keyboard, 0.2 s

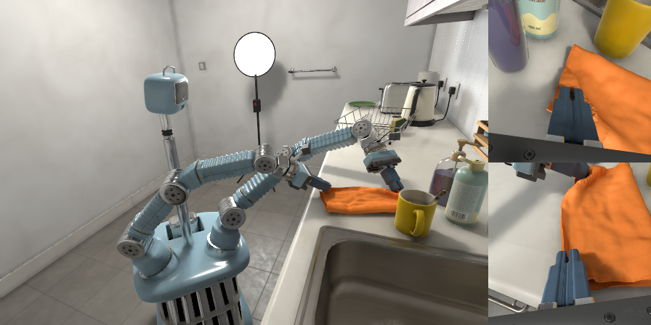R 234 417 738, 86 51 3, 3 0 -100, 2. L 443 417 703, 16 57 -81, -98 0 -19, 3. Camera 1350, -3 39 92, 100 7 0

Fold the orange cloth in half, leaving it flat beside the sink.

R> a1 r21 s19 e1 l3 L> r7 s5
